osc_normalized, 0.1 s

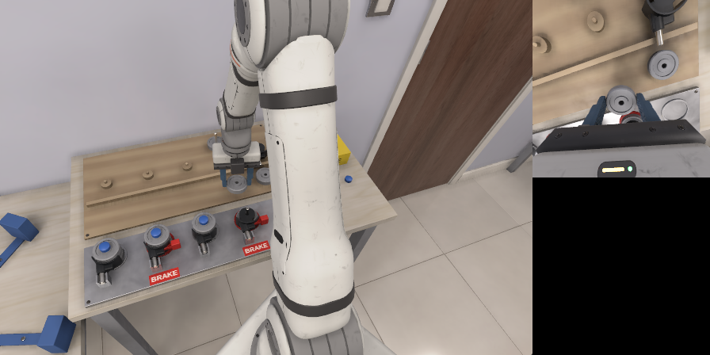R 435 -222 943, 0 0 -100, -66 -75 0, 54. Base. Camera 50 155 1594, 39 -52 -76, -74 -66 6

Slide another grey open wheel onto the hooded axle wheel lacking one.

[-0.101, 0.053, 0.053, 0.000, 0.000, 0.000, 0.20, 0.000, 0.000, 0.000]
